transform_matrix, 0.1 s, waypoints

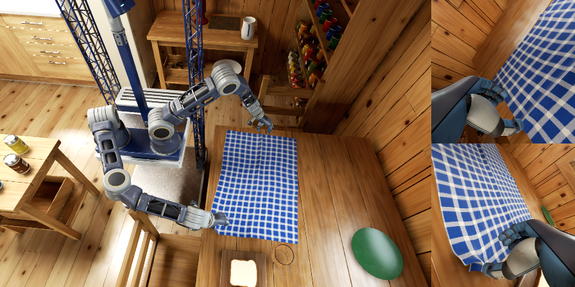R 547 441 62, 1 0 -100, -36 93 0, 44, tips 13 11 105, 17 67 105, 3 68 105, -10 68 102. L -10 668 87, 0 0 -100, -11 -99 0, 44, tips 13 -11 104, 18 -67 105, 3 -68 105, -10 -68 102. Camera 866 434 1116, -59 -3 -81, -9 100 2
right matrix: -0.933 -0.360 0.007 0.547 -0.360 0.933 0.004 0.441 -0.008 0.002 -1.000 0.062; gripper: 0.044; thumb: 0.013 0.011 0.105; index: 0.017 0.067 0.105; middle: 0.003 0.068 0.105; ring: -0.010 0.068 0.102
left matrix: 0.994 -0.106 -0.002 -0.010 -0.106 -0.994 0.001 0.668 -0.002 0.000 -1.000 0.087; gripper: 0.044; thumb: 0.013 -0.011 0.104; index: 0.018 -0.067 0.105; middle: 0.003 -0.068 0.105; ring: -0.010 -0.068 0.102

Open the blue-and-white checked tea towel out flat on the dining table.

right matrix: -0.996 -0.090 0.000 0.534 -0.090 0.996 0.002 0.461 0.000 0.002 -1.000 0.073; index: 0.018 0.067 0.105
left matrix: 0.994 -0.110 -0.002 -0.011 -0.110 -0.994 0.000 0.669 -0.002 0.000 -1.000 0.087; index: 0.018 -0.068 0.105; middle: 0.003 -0.067 0.105
